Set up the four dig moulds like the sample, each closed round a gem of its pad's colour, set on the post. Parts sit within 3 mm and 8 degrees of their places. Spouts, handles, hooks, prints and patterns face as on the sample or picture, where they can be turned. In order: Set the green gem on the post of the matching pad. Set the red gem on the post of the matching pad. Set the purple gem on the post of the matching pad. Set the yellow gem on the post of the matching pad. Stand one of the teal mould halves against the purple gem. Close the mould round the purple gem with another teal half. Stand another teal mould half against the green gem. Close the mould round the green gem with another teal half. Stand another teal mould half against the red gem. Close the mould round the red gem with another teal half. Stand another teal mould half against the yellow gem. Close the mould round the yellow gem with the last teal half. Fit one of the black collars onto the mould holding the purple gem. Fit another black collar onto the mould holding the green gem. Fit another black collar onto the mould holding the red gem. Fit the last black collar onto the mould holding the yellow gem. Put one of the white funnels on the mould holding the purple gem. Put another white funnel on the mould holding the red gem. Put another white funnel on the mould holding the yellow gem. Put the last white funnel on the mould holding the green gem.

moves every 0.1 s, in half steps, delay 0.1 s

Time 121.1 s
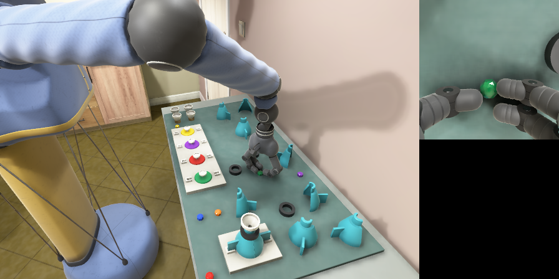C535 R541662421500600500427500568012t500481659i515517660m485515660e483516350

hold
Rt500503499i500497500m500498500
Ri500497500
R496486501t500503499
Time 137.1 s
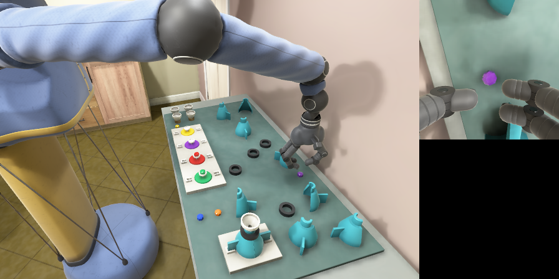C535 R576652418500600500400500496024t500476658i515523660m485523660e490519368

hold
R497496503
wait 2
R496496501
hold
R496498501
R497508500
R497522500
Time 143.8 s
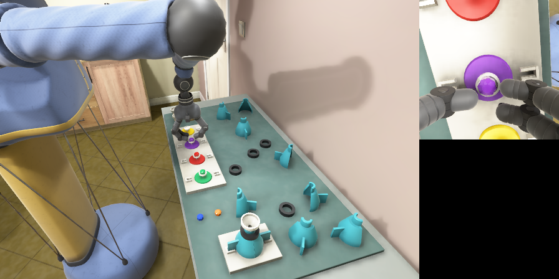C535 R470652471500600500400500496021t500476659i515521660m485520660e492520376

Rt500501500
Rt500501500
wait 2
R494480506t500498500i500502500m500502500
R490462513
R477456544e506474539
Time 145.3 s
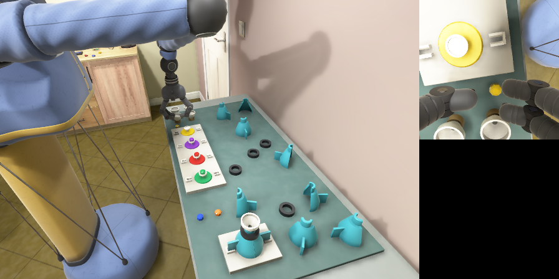C535 R450646509500600499400500496025t500476659i515523660m485523660e495519419

R489530517
R497516506
R497504503
hold
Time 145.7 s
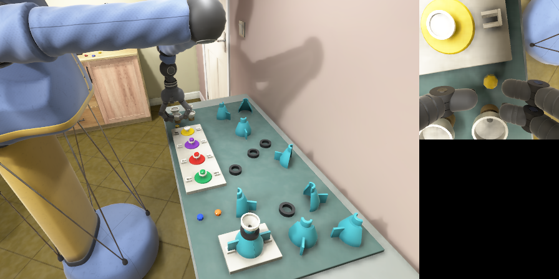C535 R449652513500600500400500496025t500475659i515523660m485523660e494524426

hold
R496510504
R496522507
R494534509
R496538507t500505500i500495500m500496500
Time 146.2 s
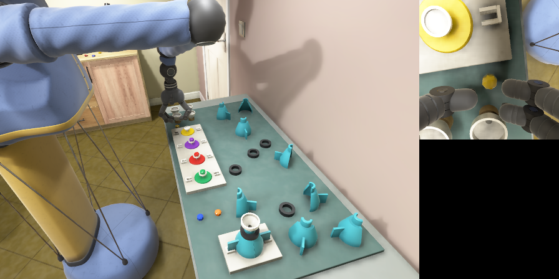C535 R448654513500600500400500496025t500475659i515523660m485523660e494527426

R494534503t500506500m500495500
R497522500i500495500m500495500
R499508501t500504500i500494500m500495500
Ri500495500m500495500
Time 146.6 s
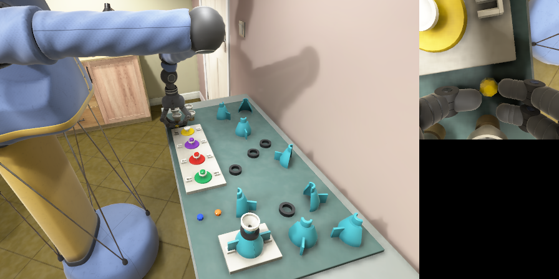C535 R448661514500600500400500496015t500481659i515518660m485518660e494532428

Rt500499499i500499499m500500499
Rt500501498i500498498m500500499
Rt500503497i500497498m500499499
Rm500498499
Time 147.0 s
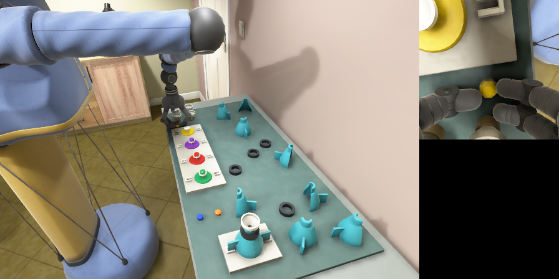C535 R448661514500600500400500497014t500480659i515517660m485516659e494532428

R497496500t500505498i500496499m500497499
R497484500e501488496
R500466500i500495498e503474491
R506442494i500494498m500498500e504456482
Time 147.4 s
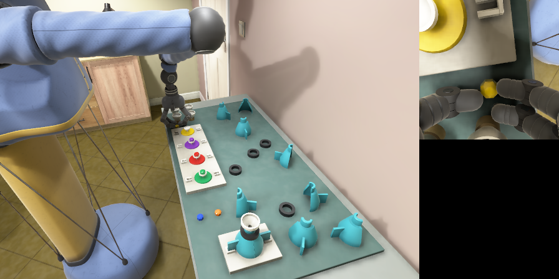C535 R448661514500600500400500497011t500482658i515517661m485513659e494531428

R515426481
R532436458t500505498
R548456441
R551478438i500493497m500499500
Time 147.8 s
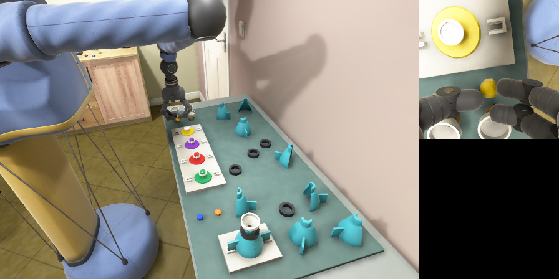C535 R452648509501600500400501497010t500482658i515517661m485512658e495521420

R546494447e502488429
R531506466e501498453
R518506481e501502467
R507504493e501506482
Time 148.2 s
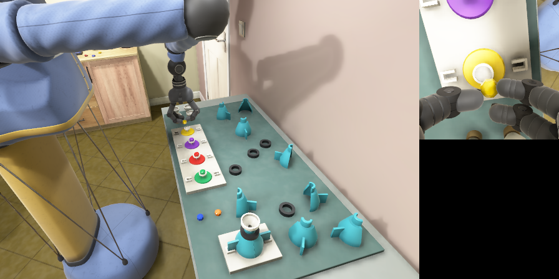C535 R461646498500600500400500496009t500482659i515517661m485511658e495518406

Re500500492
R497498500
hold
hold
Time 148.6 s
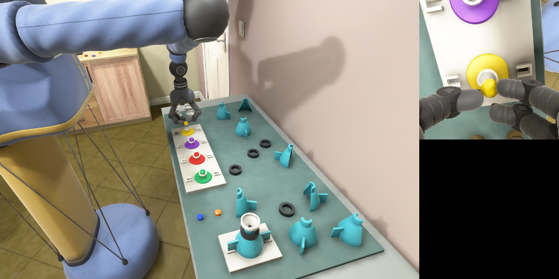C535 R462647497500600500400500496009t500482659i515517661m485511658e495518404

hold
R500506503
R501514501
R501518501
R501516501
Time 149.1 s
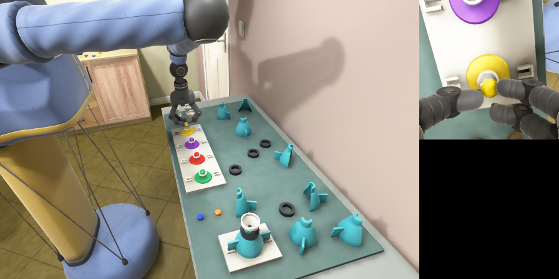C535 R463648497500600500400500496009t500482659i515517661m485511658e495520404

R499514501
R497512500
hold
hold
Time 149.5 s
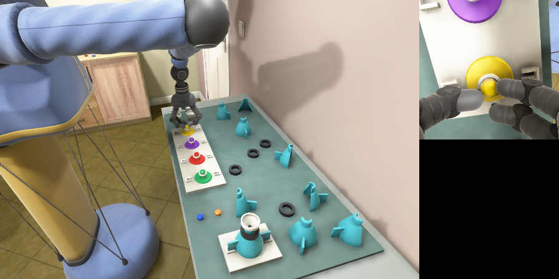C535 R463652497500600500400500497009t500482659i515517661m485511658e495522404

hold
Rt500504498i500494498
Rt500501499i500498499
Rt500499500i500501500m500501500
Rt500498500i500502500m500502500
Rt500496500i500504500m500504500
Rt500495500i500505500m500505500
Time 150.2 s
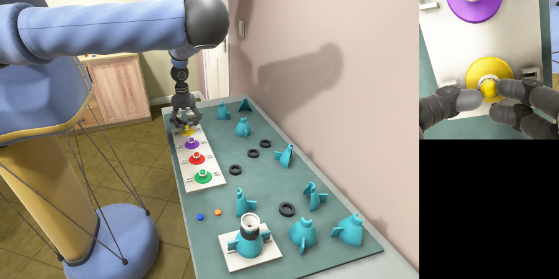C535 R463652496500600500400500496011t500481659i515518661m485511658e495522404

Rt500497500i500503500m500507501
Rt500499500i500501500m500506501
Rm500504501
hold
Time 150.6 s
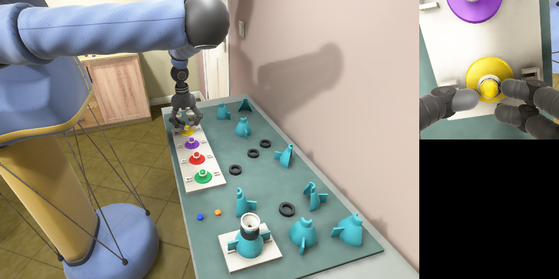C535 R463652496500600500400500496021t500477659i515522661m485518659e495522404

Rt500501500m500501501
hold
Ri500499499
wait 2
R499482501500498500500
R503464506500496500500e500472492
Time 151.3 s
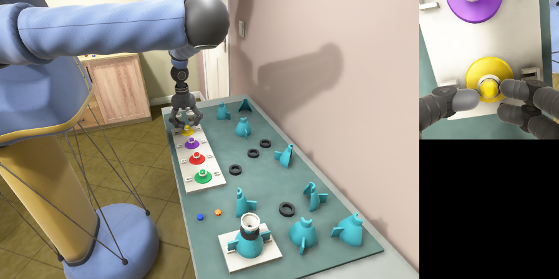C535 R463652496500600500400500496020t500478659i515521660m485520660e495522404

R519446515500484500500e499454499
R537442525500470500500t500504500i500496500m500497500
R566450538500452500500t500502499i500499499m500499499
R587468548499438501500t500503500i500497500m500497500
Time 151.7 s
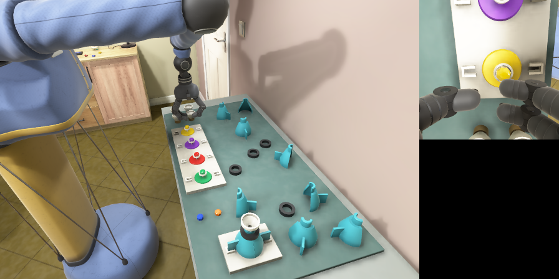C535 R469641500500600501402500480017t500480659i515519660m485519660e495514405

R600480555500430500500t500500499i500499500m500499500e495466540
R601490556500426500500t500501500m500498500
R600494558501424499500
R600496558501426499500i500499500
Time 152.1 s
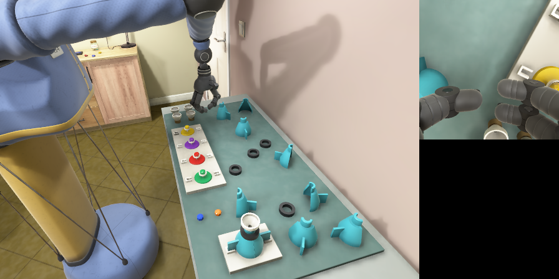C535 R491638511499600500425499434014t500481658i515518660m485517660e494507413

R591500552501434499500m500499500
R579500545500442497500m500500501
R563504536501452496500e491488550
R550506529503462497500e494498541
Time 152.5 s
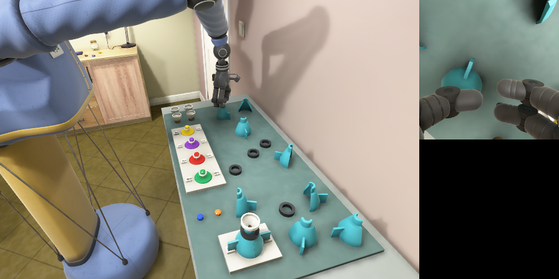C535 R510639521499600499463499407013t500481658i515517660m485517660e492504425

R533508518501474499500e496506530
R519510512500484497500m500500499
R506508506
R500500503501498499500
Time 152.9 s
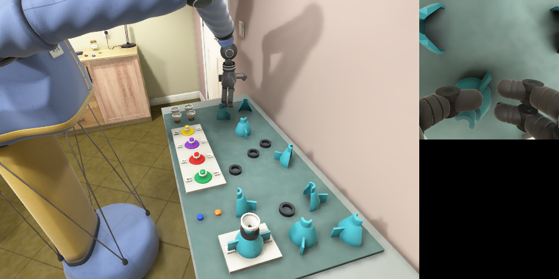C535 R516641525499600500479499402013t500481658i515517660m485517660e491503432

hold
hold
R499512501
R499528501
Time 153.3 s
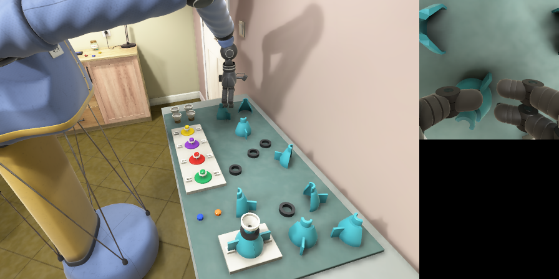C535 R517641525500600500480500402013t500481658i515517660m485517660e491503432

R500542503
R500546503
R499548501
R496544501t500504500i500496500m500496500
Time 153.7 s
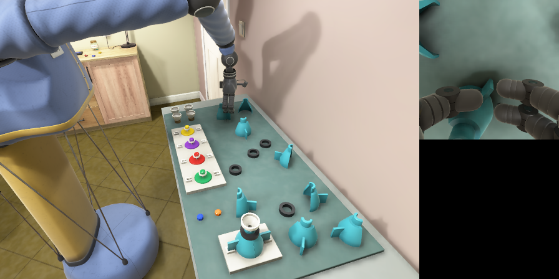C535 R517651525499600500480500402013t500481658i515517660m485517660e492509434

R497532503t500505500
R497522503i500496500m500495500
R499510501t500504500i500496500m500495500
Rt500503500i500496500m500495500
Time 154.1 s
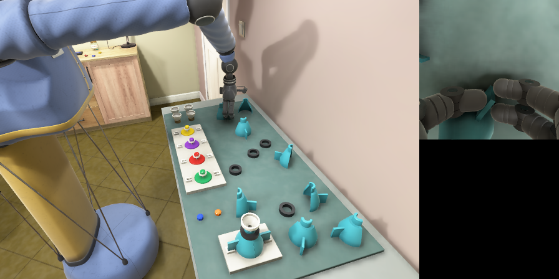C535 R517658525499600500480500402004t500486658i515513660m485512660e492514435

Rt500504500i500496500m500495500
Rt500504500i500495500m500499500
Rt500501499i500499500m500499499
Rt500504496i500498498m500495497
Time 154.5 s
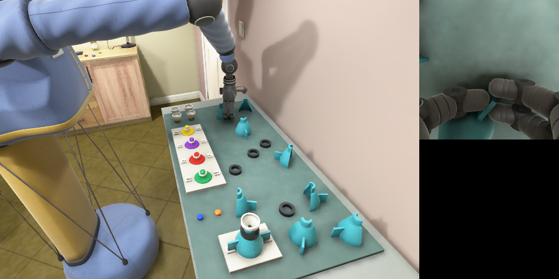C535 R517657525500600500480500402000t500489659i515508660m485510661e492514435

Rt500507494i500496496m500491495
Rt500508494i500495496m500491495
R497488500t500509494i500495498m500490495
R496472499
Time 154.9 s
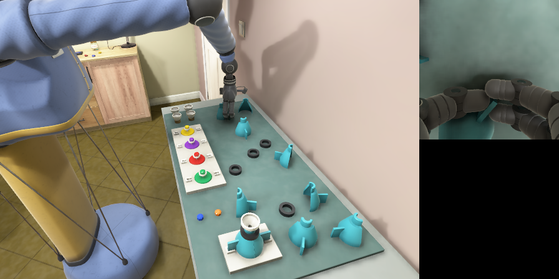C535 R517658525500600500480500402000t500489658i515505656m485510660e492514435

R491452489499494499500m500489495
R481436473497484500500t500509495
R468436450499472501500
R456450424499460501500
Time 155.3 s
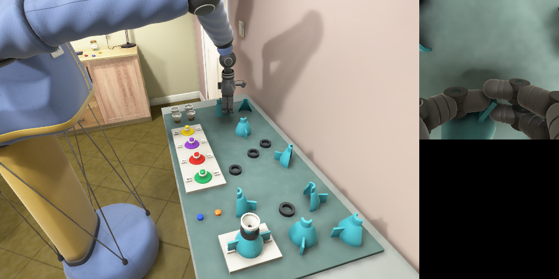C535 R515647521500600499487500401000t500489658i515503656m485511661e492507431

R447470405497448503500t500510494i500498499m500488493e497440428
R440484395496442504500
R439494391494440503500
R439498391496440504500
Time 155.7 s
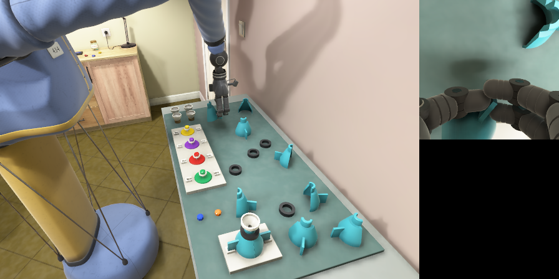C535 R503642501500600498525498403000t500490659i515503656m485511661e492494416

R442500396496444504500
R446502406496450504500e500508414
R455504420496458504500e501520421
R464508434497466503500e498510445
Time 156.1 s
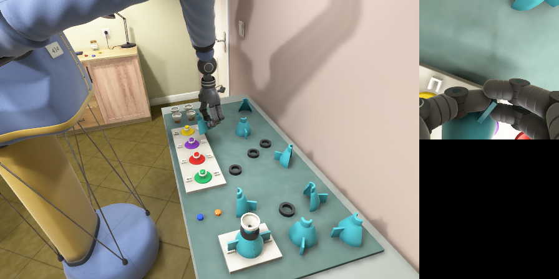C535 R492642480500600496560497420000t500490659i515503656m485511661e490489399

R474508455497474503500e498506465
R480510475497484503500e502520474
R490508487499492501500e504526479
Re503516489
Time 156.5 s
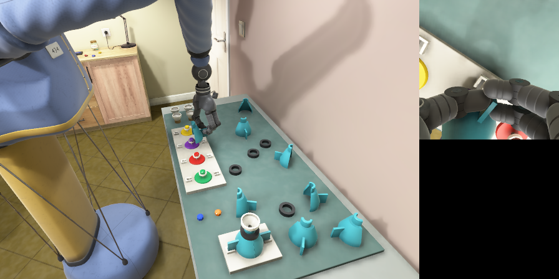C535 R487644471499600495573498432000t500490659i515503656m485511661e490491389

hold
R496498501
R496498501
hold
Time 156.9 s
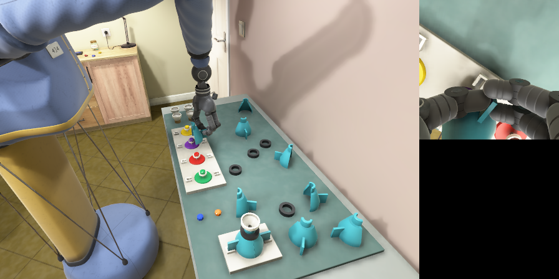C535 R487645470499600495573498432000t500490659i515503656m485511661e490493388

R497498503m500487492
R493506507499500504500
R489514512499502507500
R489518514499502510500
R489516514499502510500
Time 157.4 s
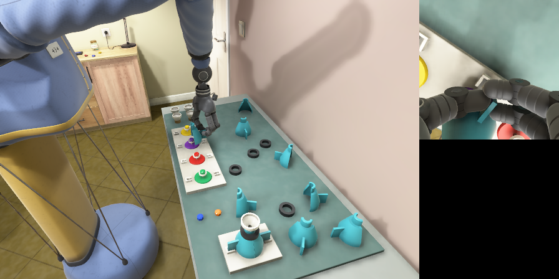C535 R486646471496600495573499432000t500490659i515503656m485511661e491495390

R489512509
R492510503t500509495m500486492
R494508500500500500500
R497510500
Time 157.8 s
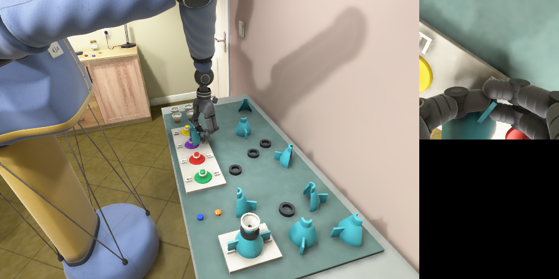C535 R484650473491599494572502431000t500490659i515503656m485511661e492498391

R499514501501500496500
R500514503501500493500
R500508503
R499500501500500497500
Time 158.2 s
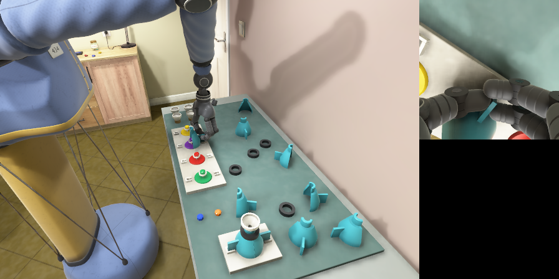C535 R484653473494600495572501431000t500490659i515503657m485511661e492500392

hold
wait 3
R499500501
hold
hold
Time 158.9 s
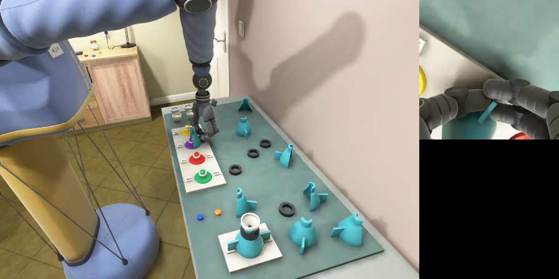C535 R484653473495600495572500431000t500490659i515503657m485511661e492500392

R499502501t500504498i500499500m500493496
Rt500500499i500499500m500499500
Rt500498500i500502500m500501500
R499500501t500497500i500503500m500503500
Rt500496500i500505500m500505500
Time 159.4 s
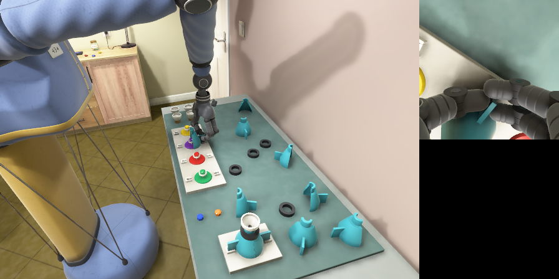C535 R484654473495600495572500431000t500489659i515504657m485511661e492501392

Rt500495500i500507501m500505500
Ri500507502m500503499
Rt500498500i500506502m500501499
Ri500504502m500499499
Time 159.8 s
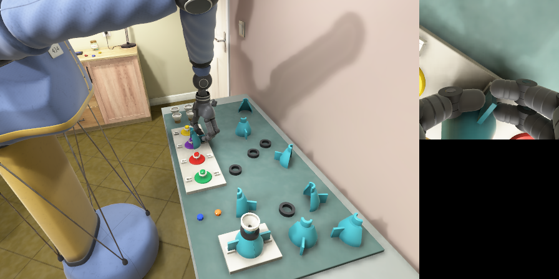C535 R484654473495600495572500431008t500484659i515511658m485516661e492501392

hold
Ri500502501
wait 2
R499482501t500498500i500502501m500502500
R501466501
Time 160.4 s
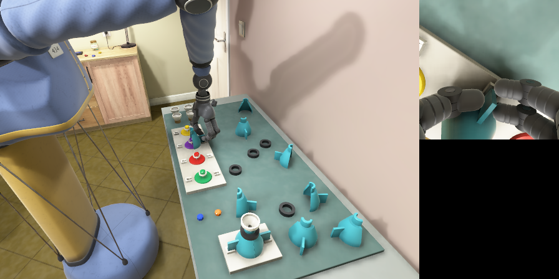C535 R484653473495600495572500431009t500483659i515515660m485515660e492501392

R518446504501496499500i500502500e490460490
R541436506501490499500
R568442510503484500500
R591460513503480500500
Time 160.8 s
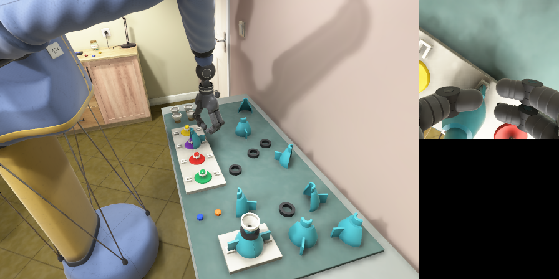C535 R491642473496600496576500435013t500481659i515517660m485517660e490493390

R606478514504478499500
R612488516504476496500e502496521
R608496515504476496500e503500525
R601500514503478494500
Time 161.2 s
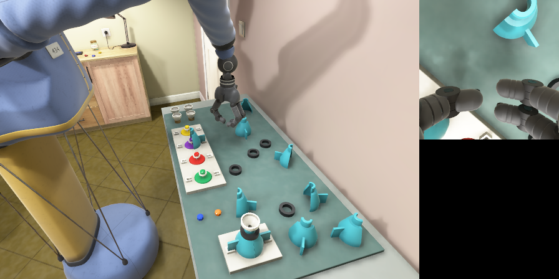C535 R514639476497600498586501448013t500481659i515517660m485517660e490489392

R582504510503482494500
R565506507501486496500
R541508506503490497500
R523508505503494497500
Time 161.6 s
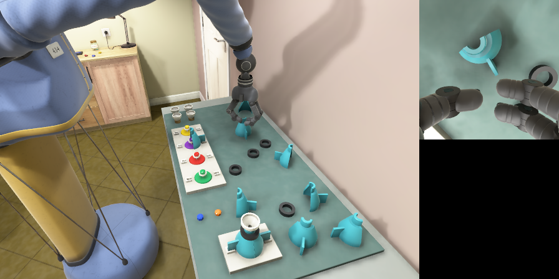C535 R531640478499600499591501459013t500481659i515517660m485517660e491490397

R509504503
hold
R497498503499500499500
hold
